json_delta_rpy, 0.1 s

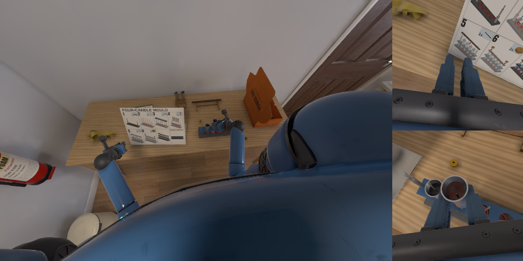R 509 -340 952, 68 19 -71, 27 -96 0, 27. L 550 276 1013, 70 -6 -71, -8 -100 0, 16. Base. Camera 92 -25 1739, 46 -18 -87, -37 -93 0

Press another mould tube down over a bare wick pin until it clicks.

{"right": {"grip": 0.00}}
